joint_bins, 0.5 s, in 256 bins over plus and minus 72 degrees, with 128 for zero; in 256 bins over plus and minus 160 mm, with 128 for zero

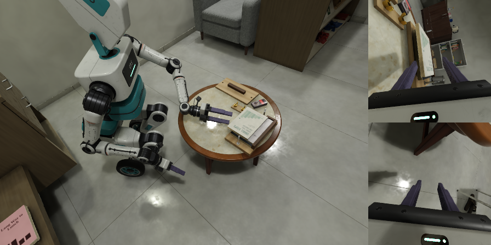R joints -35 6 12 119 18 -51 110, 334 -323 322, 57 0 -82, 71 -49 50, 50. L joints 57 3 -101 73 152 65 -169, 627 -83 506, 97 -20 -17, 14 -14 98, 76. Torso joints 13. Base. Camera 539 -796 1364, -15 62 -77, 99 6 -14

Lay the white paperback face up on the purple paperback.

128 128 128 128 128 128 128 99 133 132 131 127 131 121 127 151 128 128 128 128
